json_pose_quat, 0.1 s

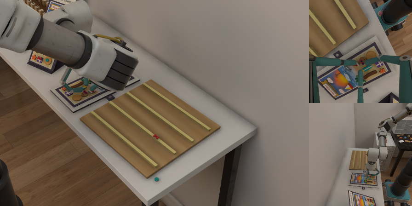R 408 130 10, 0 0 -100, -52 85 0, 26, tips 0 -19 168, 17 10 168, -17 10 168. Base. Camera -70 -912 925, 45 62 -65, 81 -59 0
{"arm": {"position": [0.408, 0.130, 0.010], "rotation": [0.001, -0.270, 0.963, -0.001], "gripper": 0.026, "thumb": [0.000, -0.019, 0.168], "index": [0.017, 0.010, 0.168], "middle": [-0.017, 0.010, 0.168]}, "base": [0.000, 0.000, 0.000]}

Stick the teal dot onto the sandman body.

{"arm": {"position": [0.407, 0.127, 0.011], "rotation": [0.001, -0.268, 0.964, 0.000], "gripper": 0.025, "thumb": [0.000, -0.018, 0.168], "index": [0.016, 0.009, 0.167], "middle": [-0.015, 0.009, 0.168]}}
